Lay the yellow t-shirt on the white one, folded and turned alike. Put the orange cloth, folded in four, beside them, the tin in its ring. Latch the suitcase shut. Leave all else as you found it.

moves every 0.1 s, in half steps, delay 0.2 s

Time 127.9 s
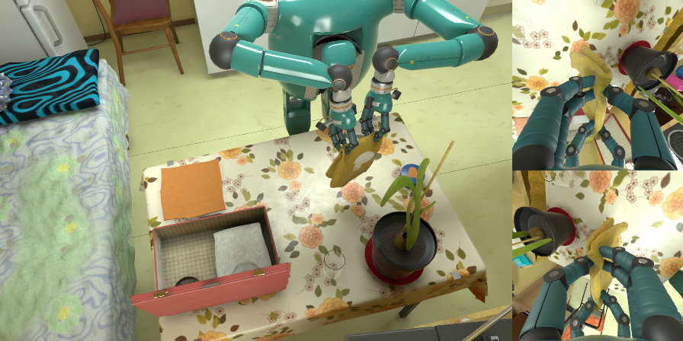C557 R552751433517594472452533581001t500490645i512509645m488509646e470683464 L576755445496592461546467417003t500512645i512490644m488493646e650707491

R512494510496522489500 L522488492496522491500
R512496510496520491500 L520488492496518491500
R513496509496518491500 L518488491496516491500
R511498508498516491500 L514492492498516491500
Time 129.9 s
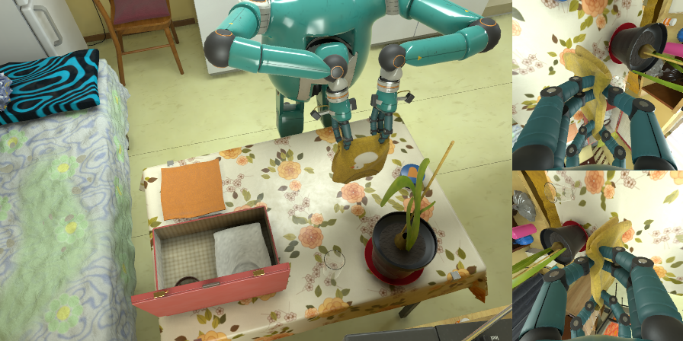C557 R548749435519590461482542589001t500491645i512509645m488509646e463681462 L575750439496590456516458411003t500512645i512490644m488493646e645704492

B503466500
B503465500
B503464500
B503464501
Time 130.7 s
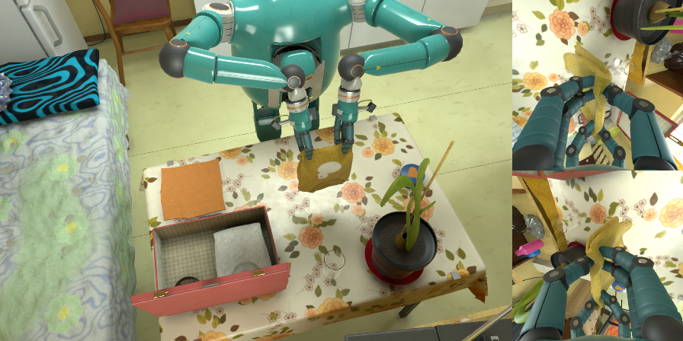C557 R519750427520590462482542589001t500491645i512509645m488509646e433681453 L546750431496590457516458411003t500512645i512490644m488493646e616704484

B502472500
B502476500
B502480501
B501484501
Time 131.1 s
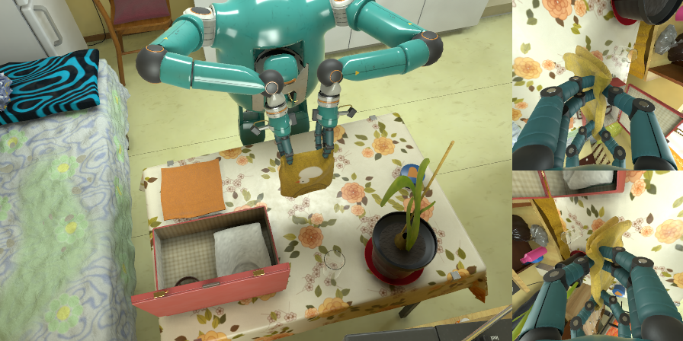C557 R506750423520590462482542589001t500491645i512509645m488509646e421681450 L533750428496590457516458411003t500512645i512490644m488493646e603704480

B501488500
B501493500
hold
B500499500
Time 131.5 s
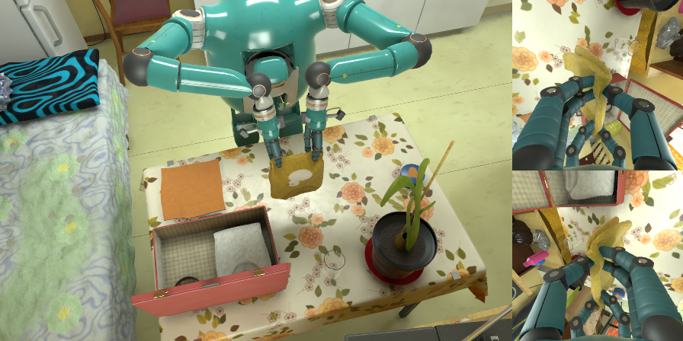C557 R500750421520590462481542589001t500491645i512509645m488509646e416681448 L526750426497590457516458411003t500512645i512490644m488493646e598704479

B500498500
B500497500
B500496500
B500495500
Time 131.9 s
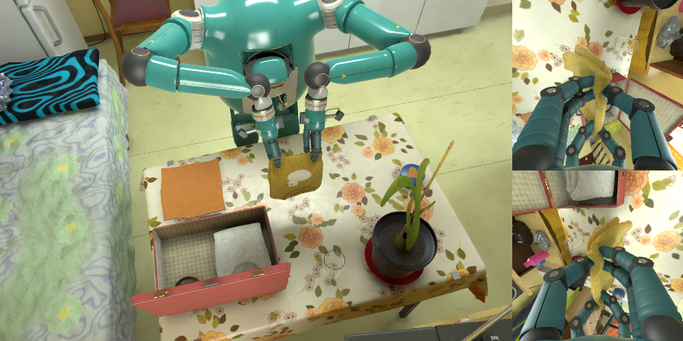C557 R500750421520590462481542589001t500491645i512509645m488509646e415681448 L526750426496590456516458411003t500512645i512490644m488493646e597704479

B501495500
B501494500
B501493500
B500492500
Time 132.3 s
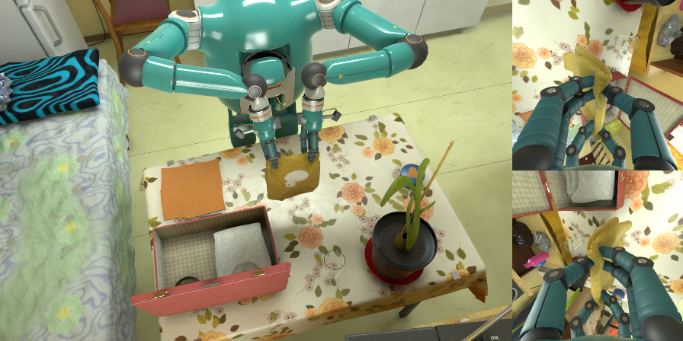C557 R498749421520590462481542589001t500491645i512509645m488509646e413681447 L524750425496590456516458411003t500512645i512490644m488493646e595704478

B500491500
B501491500
B501491500
L500500498 B501490500
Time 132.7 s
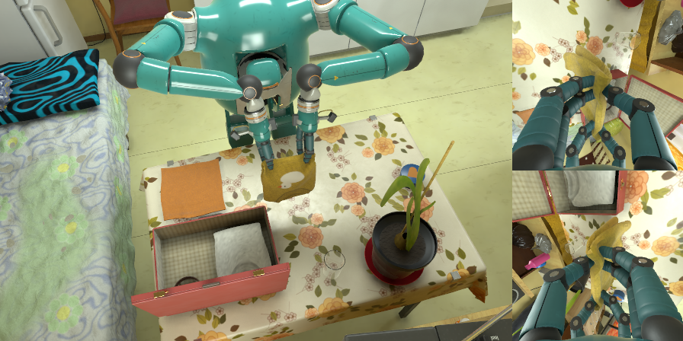C557 R494749420520590462481542589001t500491645i512509645m488509646e409681447 L520750425496590456516458411003t500512645i512490644m488493646e592704477

B501490500
B501490500
B501489500
B501489500
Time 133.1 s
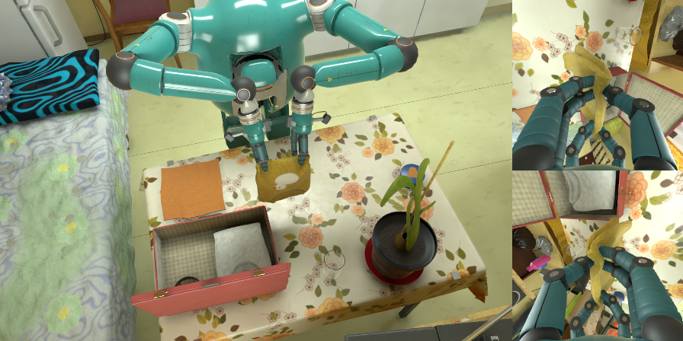C557 R490750418520590462481542589001t500491645i512509645m488509646e405681445 L516750423496590457516458411003t500512645i512490644m488493646e587704476

B501490500
B500490500
B500490500
B501491500
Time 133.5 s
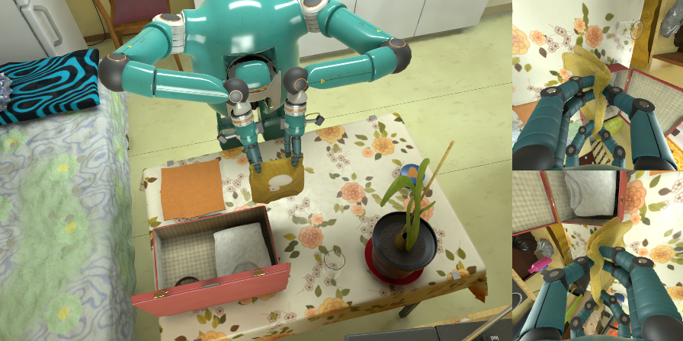C557 R485750417520590462481542589001t500491645i512509645m488509646e401681444 L511750422496590457516458411003t500512645i512490644m488493646e583704475

B501491501
B501492501
B501492500
B501493500
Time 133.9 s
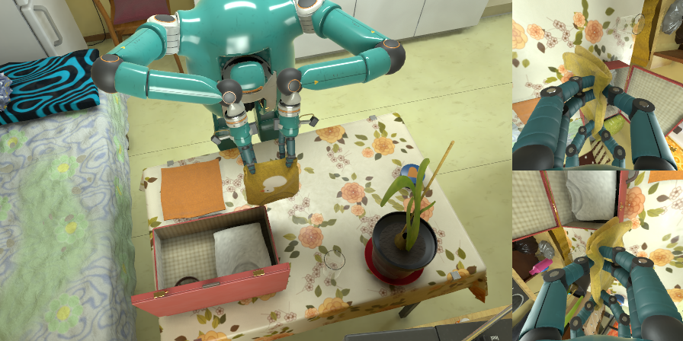C557 R481750416520590462481542589001t500491645i512509645m488509646e397681443 L508750421497590457517458411003t500512645i512490644m488493646e579704474

B500494500
B500495500
B500496500
B500497500
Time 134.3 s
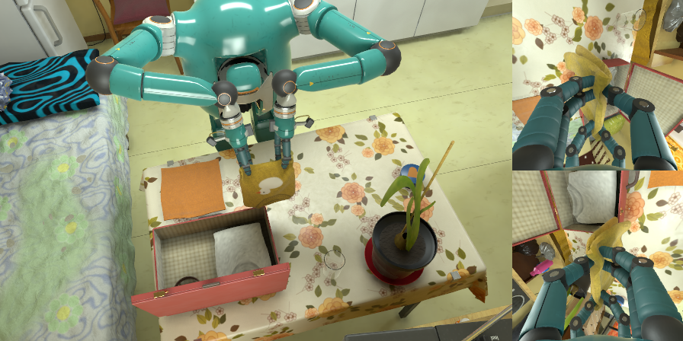C557 R478750415520590462481542589001t500491645i512509645m488509646e394681442 L505750420497590457516458411003t500512645i512490644m488493646e576704473

B500498500
B500498500
hold
hold
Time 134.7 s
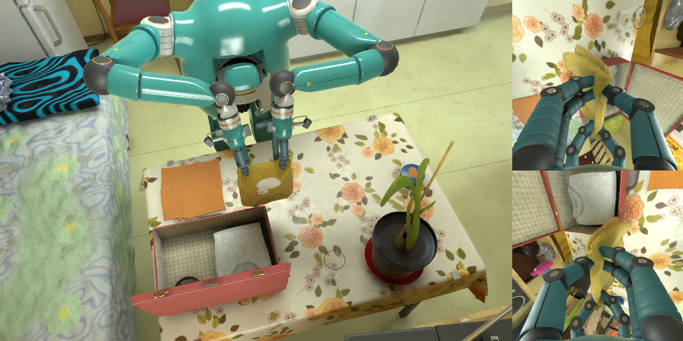C557 R477750415520590462481542589001t500491645i512509645m488509646e393681442 L504750420497590457516458411003t500512645i512490644m488493646e575704473

hold
B501499500
hold
B500498500
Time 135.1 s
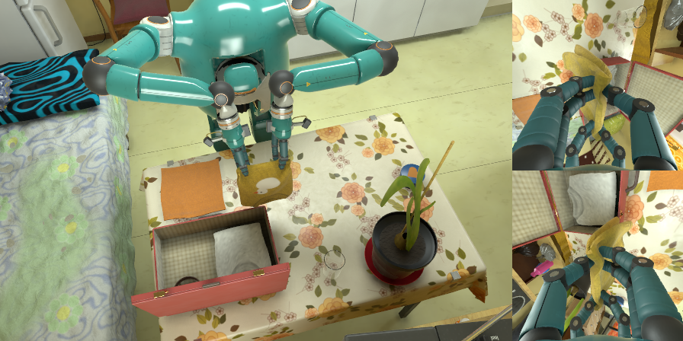C557 R477750415520590462481542589001t500491645i512509645m488509646e393681442 L503750420496590456517458411003t500512645i512490644m488493646e575704473

B500498500
B500498500
B500497500
B500497500
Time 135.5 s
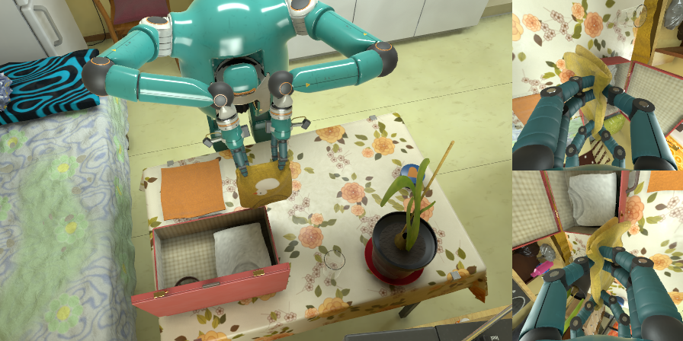C557 R476750415520590462481542589001t500491645i512509645m488509646e392681442 L503750419497590456516458411003t500512645i512490644m488493646e574704472

B500497500
B500496500
B501496500
B501496500
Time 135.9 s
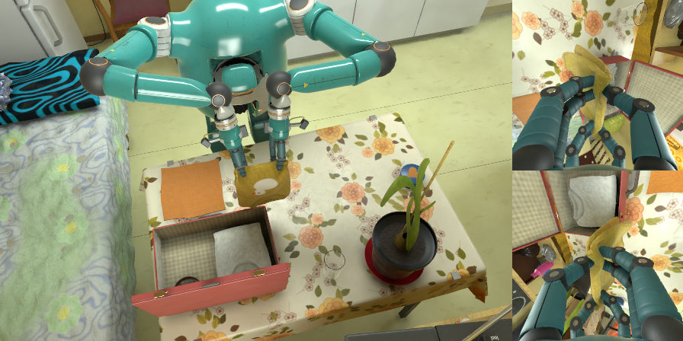C557 R475750414520590462481542589001t500491645i512509645m488509646e391681441 L501750419496590457516458411003t500512645i512490644m488493646e573704472

B500496500
B500495500
B500495500
B501495500
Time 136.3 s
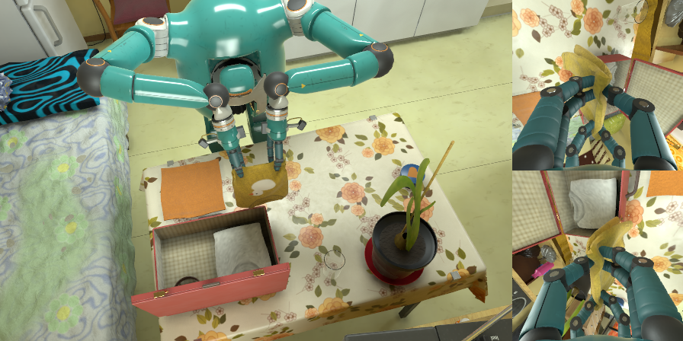C557 R473750414520590462481542589001t500491645i512509645m488509646e389681441 L500750418496590457517458411003t500512645i512490644m488493646e571704472

B501495500
B500495500
B500495500
B500501500
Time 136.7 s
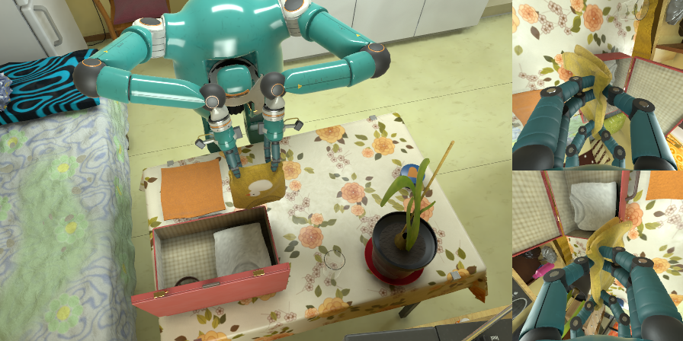C557 R471750413520590462481542589001t500491645i512509645m488509646e387681440 L497750418496590457516458411003t500512645i512490644m488493646e569704471

hold
hold
hold
hold
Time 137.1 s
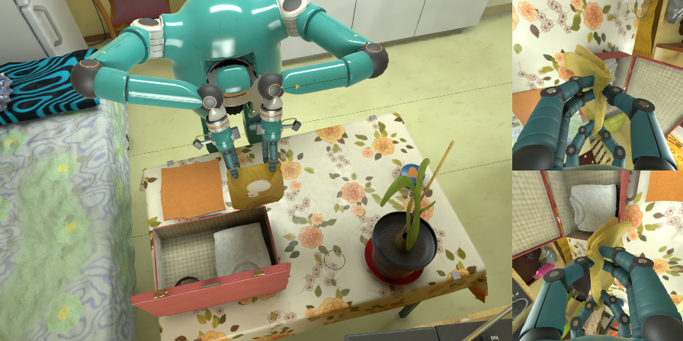C557 R471750413520590462481542589001t500491645i512509645m488509646e387681440 L497750418496590457516458411003t500512645i512490644m488493646e569704471

hold
hold
hold
hold
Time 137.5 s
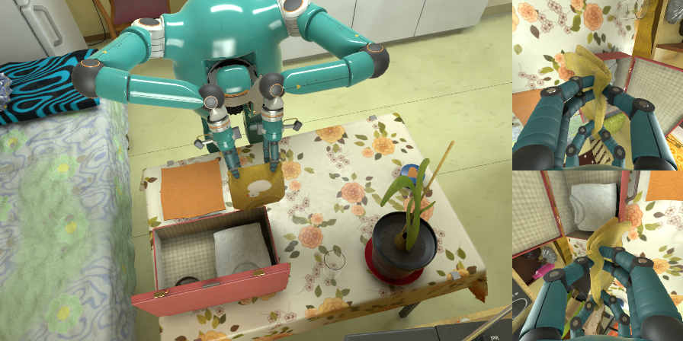C557 R471750413520590462481542589001t500491645i512509645m488509646e387681440 L497750418497590457516458411003t500512645i512490644m488493646e569704471

hold
hold
hold
hold
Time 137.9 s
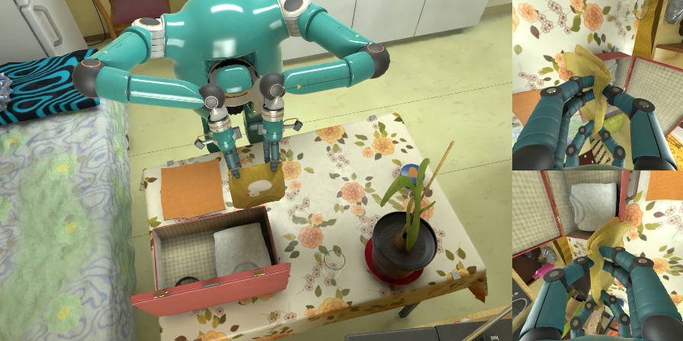C557 R471750413520590462481542589001t500491645i512509645m488509646e387681440 L497750418497590457516458411003t500512645i512490644m488493646e569704471

R500500500
hold
hold
B500502500
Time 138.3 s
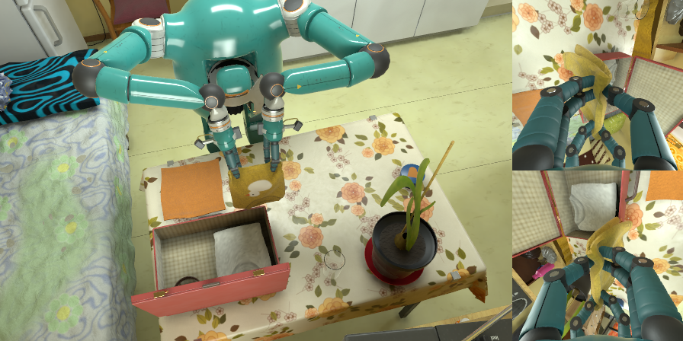C557 R471750413520590462481542589001t500491645i512509645m488509646e387681440 L497750418497590457516458411003t500512645i512490644m488493646e569704471

B500505500
B499506500
B499504500
B500498500
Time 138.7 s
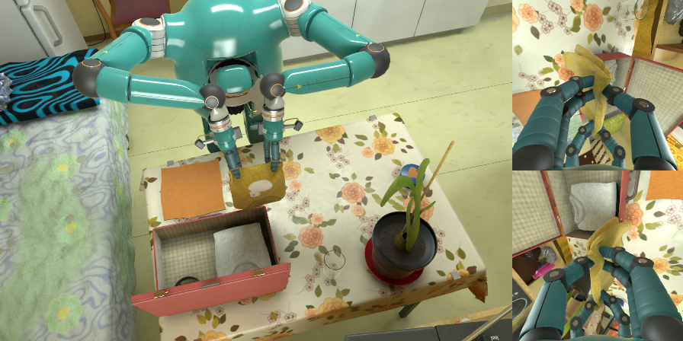C557 R472750413520590462481542589001t500491645i512509645m488509646e389681440 L498750418497590457516458411003t500512645i512490644m488493646e570704471

hold
hold
hold
hold
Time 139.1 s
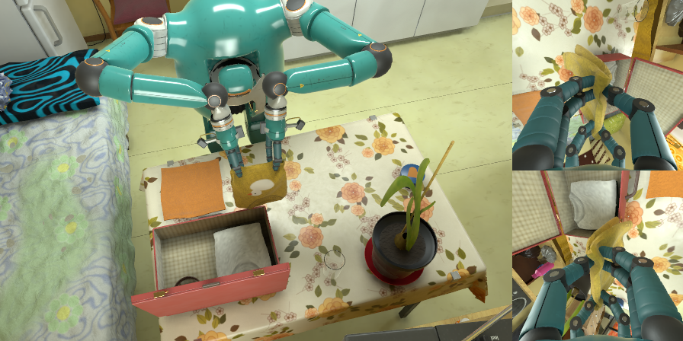C557 R472750413520590462481542589001t500491645i512509645m488509646e388681440 L498750418497590457516458411003t500512645i512490644m488493646e570704471

hold
hold
hold
hold
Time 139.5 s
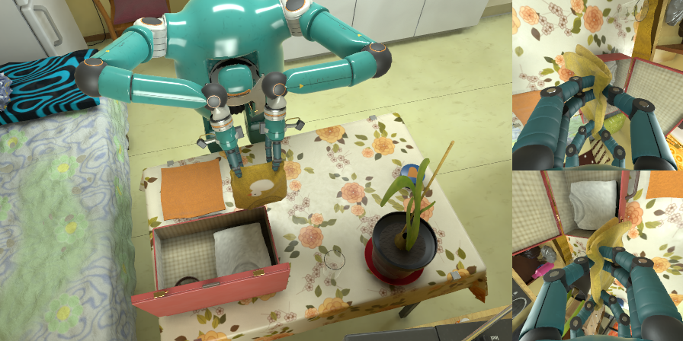C557 R472750414520590462481542589001t500491645i512509645m488509646e388681440 L499750418496590456517458411003t500512645i512490644m488493646e570704471

hold
hold
hold
hold
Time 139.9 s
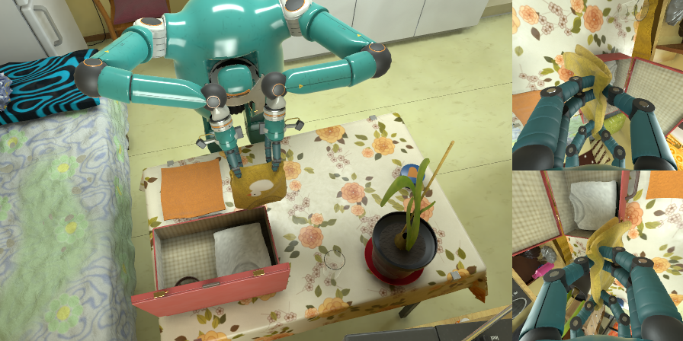C557 R472750414520590462481542589001t500491645i512509645m488509646e388681440 L498750418496590457517458411003t500512645i512490644m488493646e570704471

R500500500
hold
R494500491 L494500491
R485500475496500499500 L485500475496500499500
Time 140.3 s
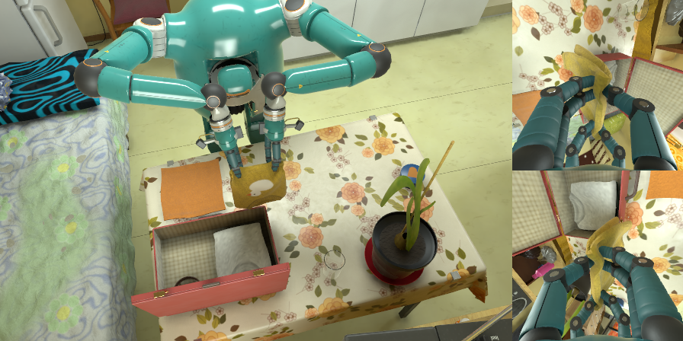C557 R472750413520590462481542589001t500491645i512509645m488509646e388681440 L498750418497590457516458411003t500512645i512490644m488493646e570704471

R477500463494502499500 L479500463
R477500461 L479498459496502497500
R479502459496500499500 L482498458494502499500
R482502456494500499500 L484500456494500499500
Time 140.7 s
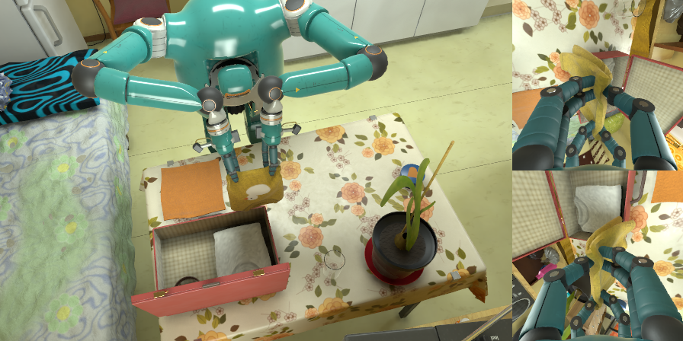C557 R469750408520589459482544588001t500491645i512509645m488509646e385682441 L495750412497589455516456412003t500512645i512490644m488493646e565704468

R485502454494500499500 L487502455494500499500
R485502454494500499500 L488500455494500499500
R487502453494500499500 L488502455494500499500
R489502453494500499500 L489502453494500499500
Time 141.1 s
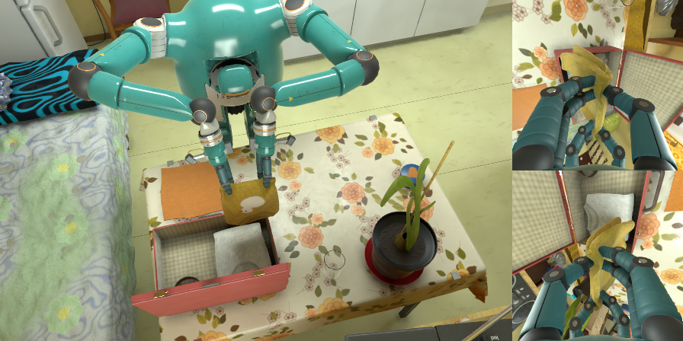C557 R465750398521588456482547586001t500491645i512509645m488509646e382685441 L491751402498588452515453413003t500512645i512490644m488493646e559705464

R491504453 L493502452494500499500
R491504453496500499500e505504497 L493504452494500499500
R491504453494500499500 L495504452494500499500
R493504454494502499500 L495506452494500499500
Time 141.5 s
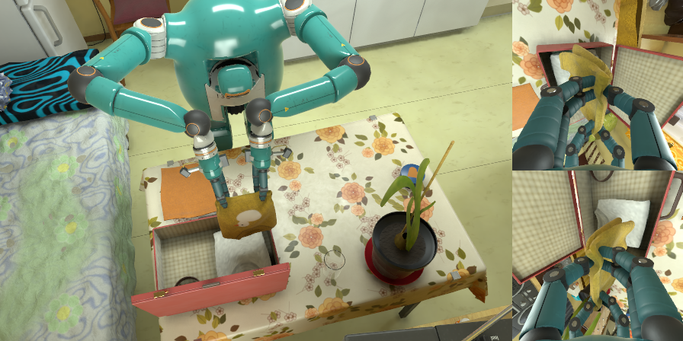C557 R463751387521586454482550585001t500491645i512509645m488509646e382687440 L489751392498586449515449415003t500512645i512491644m488493646e553706461

R495508454494502499500 L495506454494500499500
R495508454494500499500 L497506455494500499500
R494510456494500499500 L498508457494500499500
R496508458494500499500 L500510459494500499500
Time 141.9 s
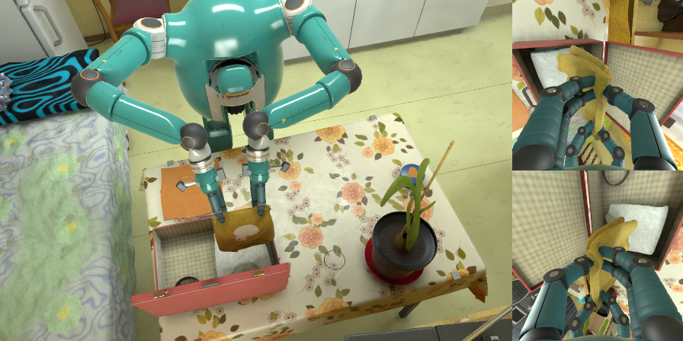C557 R462752377522584450483554583001t500491645i512509645m488509646e384690438 L488753381499584445515446417003t500512645i512491644m488493646e547708459

R498510461494500499500 L502510460494500499500
R499512461494500499500 L501512462494500499500
R499514463 L501514464494500499500
R498514467494500499500 L503514466494500499500
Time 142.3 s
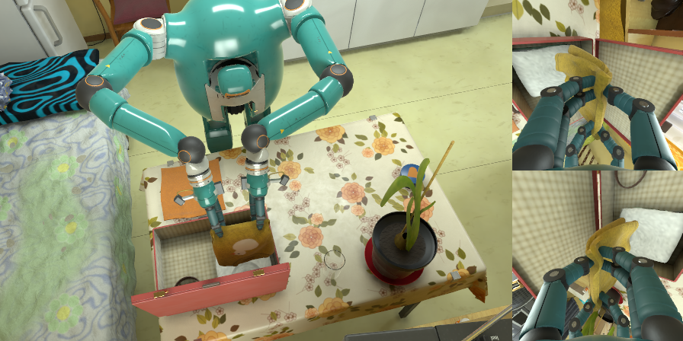C557 R461754367523582447483557580001t500491645i512509645m488509646e386693437 L487755372500582442514443419003t500512645i512491644m488493646e541710457

R498516469 L502516470494500499500
R499516473494502499500 L501516472494500499500
R500518478494502499500 L503518476494500499500
R500520480494500499500 L504520478494500499500
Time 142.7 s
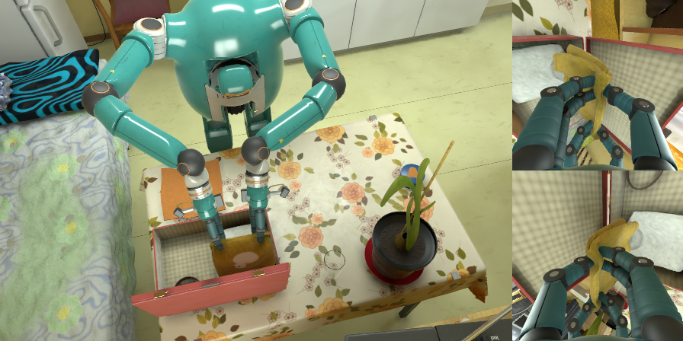C557 R461757360523580444483560578001t500491645i512509645m488509646e389697435 L487758365500579439514440421003t500512645i512491644m488493646e536712456

R499520484494500499500 L503522484494500499500
R500522488496500499500 L502522488494500499500
R500516492496500499500 L502516492
hold
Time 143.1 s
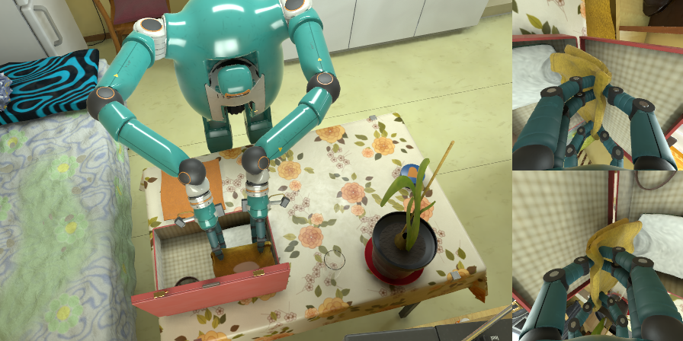C557 R461762356524577441484563576001t500491645i512509645m488509646e390701435 L487762360501577436513437424003t500512645i512491644m488493646e534715456

R500500500
L502500500
hold
hold
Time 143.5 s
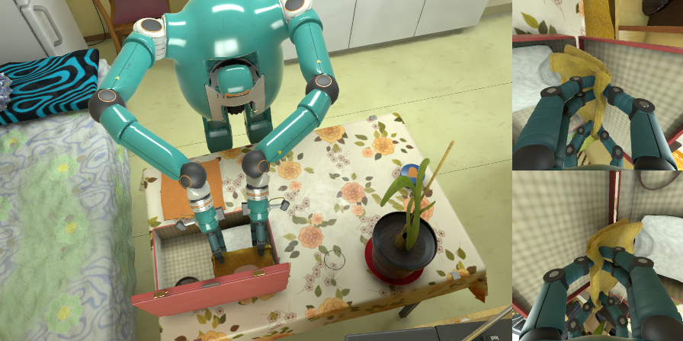C557 R462763355524576440484564575001t500491645i512509645m488509646e390701434 L487764360501576435513436424003t500512645i512491644m488493646e534716456

hold
hold
hold
hold
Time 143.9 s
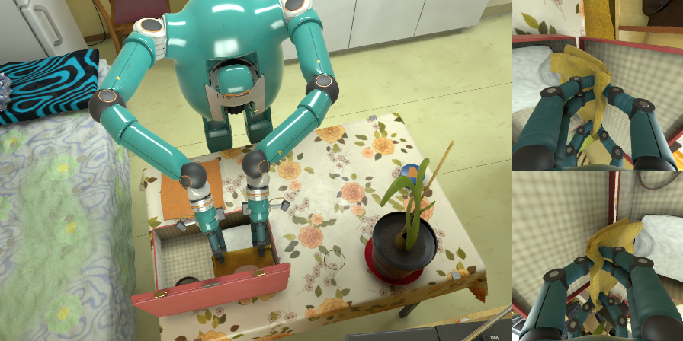C557 R462764355524576440484564575001t500491645i512509645m488509646e390701434 L488764359501576435513436424003t500512645i512491644m488493646e534716456

hold
hold
hold
hold
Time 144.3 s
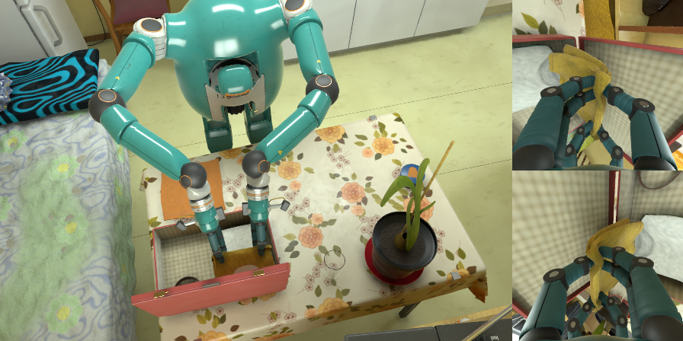C557 R462763355524576440484564575001t500491645i512509645m488509646e390701434 L488764360501576435513436424003t500512645i512491644m488493646e534716456

hold
hold
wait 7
R499510496 L501512496
R500522492e511508498 L502524492
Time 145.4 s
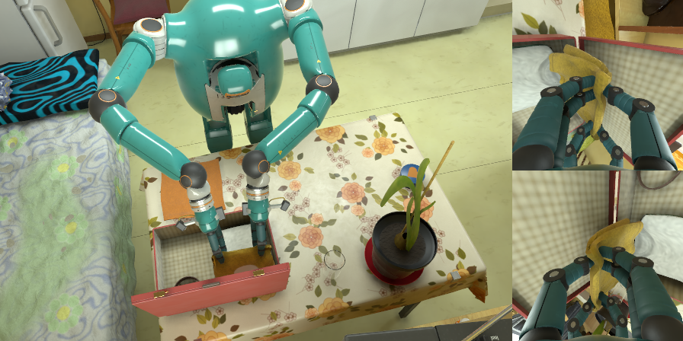C557 R462763355524576440484564575001t500491645i512509645m488509646e390701434 L488764360501576435513436424002t500512645i512491644m488493646e534716456

R499530496e509510498 L503528494
R500526502 L502524502
R498528510 L500528510
R495526513 L497526514
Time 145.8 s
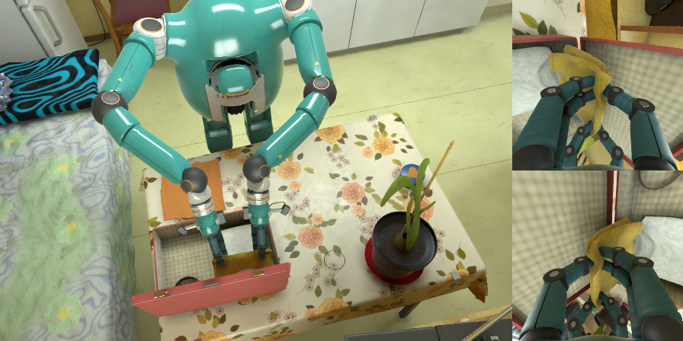C557 R462770355524576440484564575001t500491645i512509645m488509646e392703434 L488770359501576435513436424002t500512645i512491644m488493646e533719456

R495524515 L497524516
R497524518 L498524518
R496522522502500500500 L498522522502500500500
R495520527504500501500 L497518528504500501500
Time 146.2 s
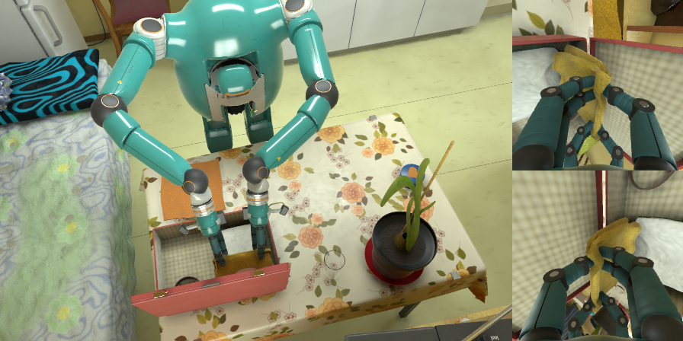C557 R461774358524576440484564575001t500491645i512509645m488509646e390706434 L487775362501576435513436424002t500512645i512491644m488493646e535722457

R491518535506500501500 L493520533506500501500
R490520539508500502500 L492522539508500502500
R492522539510500502500 L492522541510500502500e520502504
R492524541510500502500 L494522542510500502500e518502503
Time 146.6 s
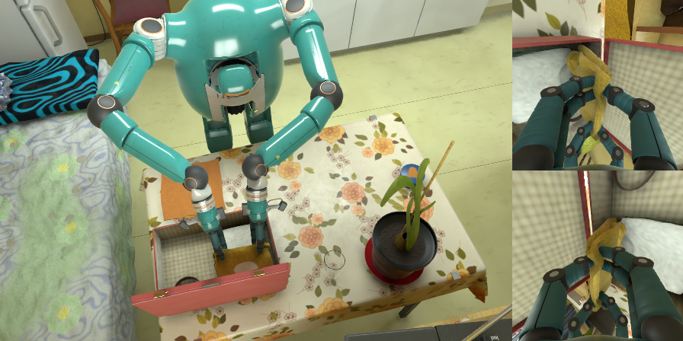C557 R459779365523579443484561578001t500491645i512509645m488509646e387706435 L486779370500579439514439422002t500512645i512491644m488493646e539724458

R492526543512500502500 L492524541512500502500e515506505
R492522539512500502500 L492522539512500502500e511506504
R493516523 L495516526508500502500
L498506508
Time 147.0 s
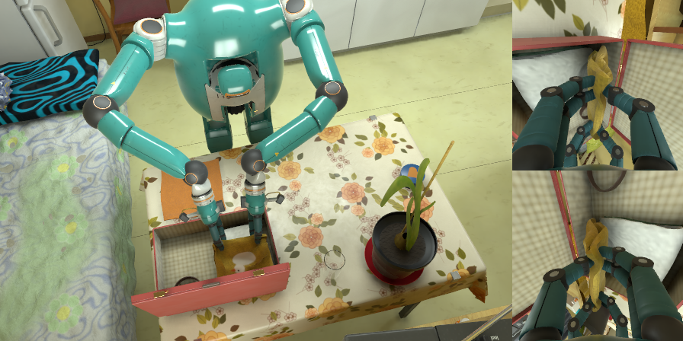C557 R458784375522584450483554583001t500491645i512509645m488509646e384707435 L484785379499584445515446417002t500512645i512491644m488493646e542725458

R500500500
hold
hold
hold
hold
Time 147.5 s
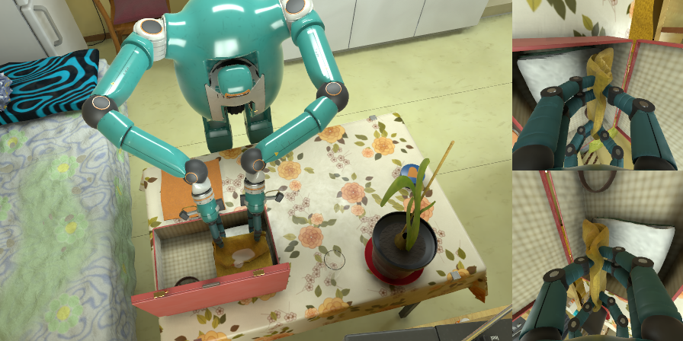C557 R458785375522584451483553583001t500491645i512509645m488509646e384707435 L484785380499584446515447417002t500512645i512491644m488493646e542725458

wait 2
R499502504502500500500 L501502504502500500500
R496514520510500502500e502494500 L498514520510500502500
R493528535518500503500 L493530535518500503500
R492534539522500504500 L492536539522500504500
R490538539524500505500 L492536539522500504500
R491534535524500505500 L493534535522500504500
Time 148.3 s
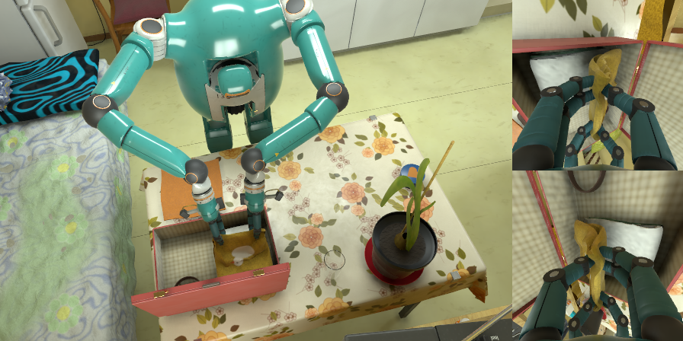C557 R457789381520589459482545587001t500491645i512509645m488509646e384707435 L483790385497589454516455412003t500512645i512491645m488493646e542727459

R494530531524500505500 L494532531524500505500
R495528527522500504500 L497528526522500504500
R495526524518500503500 L497524524518500503500
R497522518516500503500 L496522520516500503500t500473484
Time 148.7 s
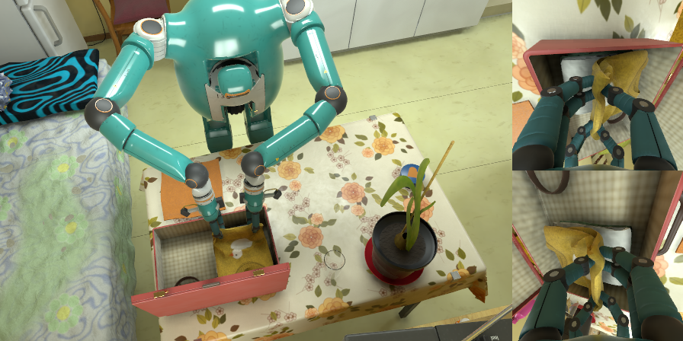C557 R455796389517595475480528594001t500491645i512509645m488509646e385710435 L481797393494595470517471406003t500511644i512490645m488493646e541730459

R497518514514500503500 L497518514514500503500
R498510508508502502500 L500510508508500502500
hold
R498498500500500500500
